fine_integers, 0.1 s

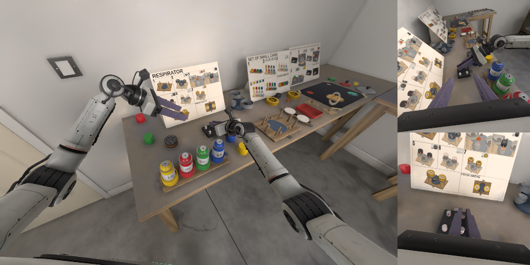R 729 -13 36, 71 46 -53, 55 -84 0, 11. L 609 134 187, 39 -69 -61, -87 -50 0, 63. Base. Head 6 45. Camera 151 8 533, 71 7 -71, 10 -99 0
72864,-1338,3571,-24234,-7231,-13487,1110,60909,13381,18730,21495,-12435,10519,6298,0,0,0,1017,7825

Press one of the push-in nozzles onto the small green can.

72817,-1346,5170,-24205,-7280,-13471,0,60906,13378,18728,21494,-12435,10519,6298,-1,1,-1,1013,7818
